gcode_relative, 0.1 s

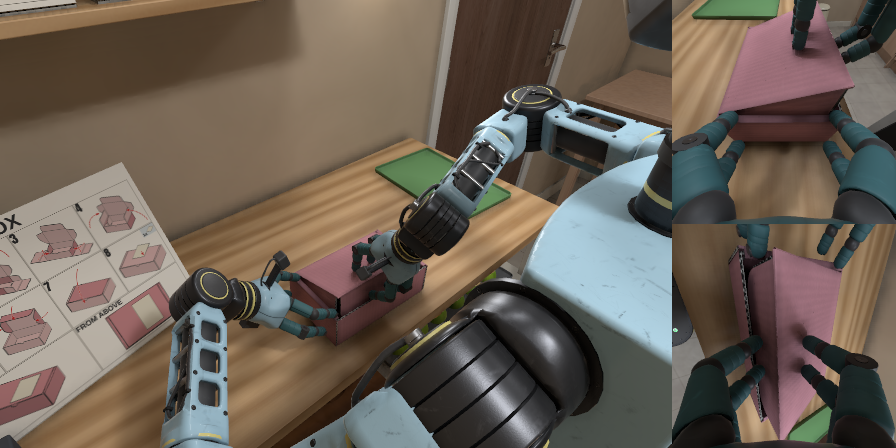R 397 10 101, 52 0 -85, 85 0 52, 41, tips 19 -30 131, 19 27 130, -19 27 131, -19 -30 131. L 440 128 67, 0 -80 -60, -100 0 -1, 94, tips 20 55 131, 19 -56 131, -19 -54 132, -19 54 132. Base. Camera -8 420 659, 62 -49 -61, -62 -78 1

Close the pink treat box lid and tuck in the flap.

T1 G91 G1 X-3.0 Y-1.9 Z-0.4 A0.0 B3.0 C0.0 S40.4
T2 G91 G1 X0.0 Y0.0 Z0.0 A0.0 B0.0 C0.0 S91.5
